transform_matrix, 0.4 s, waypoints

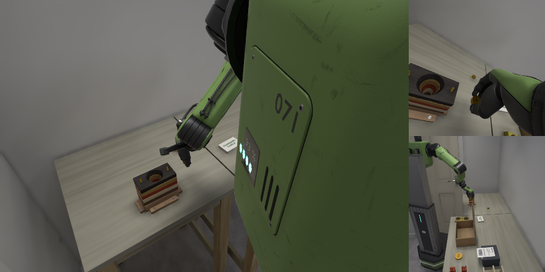R 145 -464 129, -5 -4 -100, 12 -99 4, 18, tips 16 32 123, 24 65 125, 6 65 125, -10 43 55. Base. Camera 191 117 686, -14 -77 -62, -98 20 -2
matrix: 0.992 0.119 -0.049 0.145 0.117 -0.992 -0.042 -0.464 -0.053 0.036 -0.998 0.129; gripper: 0.018; thumb: 0.016 0.032 0.123; index: 0.024 0.065 0.125; middle: 0.006 0.065 0.125; ring: -0.010 0.043 0.055
base: 0.000 0.000 0.000

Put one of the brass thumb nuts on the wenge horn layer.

matrix: 0.850 0.523 -0.065 0.213 0.520 -0.852 -0.055 -0.454 -0.084 0.013 -0.996 0.157; gripper: 0.003; thumb: 0.016 0.043 0.120; index: 0.024 0.062 0.124; middle: 0.006 0.056 0.122; ring: -0.010 0.043 0.056
